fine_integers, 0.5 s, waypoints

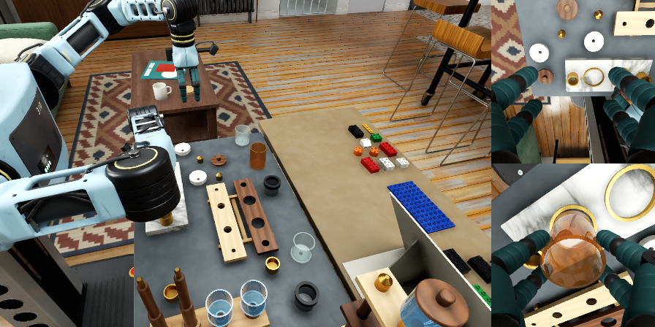R 331 40 108, 0 0 -100, 50 87 0, 42, tips 19 -29 131, 19 29 131, -19 29 131, -19 -29 131. L 453 201 310, 0 0 -100, 0 -100 0, 64, tips 19 40 131, 19 -40 131, -19 -40 131, -19 40 131. Base. Camera 408 -603 731, 20 72 -67, 97 -25 2
33126,3988,10776,-8100,-30349,-59,4164,1909,-2882,13072,1857,2902,13107,-1857,2885,13080,-1857,-2928,13084,45261,20101,31003,31410,2,-36,6430,1856,4034,13126,1857,-4016,13086,-1857,-4017,13086,-1857,4010,13085,0,0,0

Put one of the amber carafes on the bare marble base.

33055,4004,9686,-8084,-30308,-127,2636,1866,-2392,12975,1957,2091,12881,-1757,2087,12884,-1757,-2039,12901,45259,20126,31000,31419,2,-44,6442,1856,4069,13081,1857,-4070,13085,-1857,-4071,13085,-1857,4078,13081,0,3,2
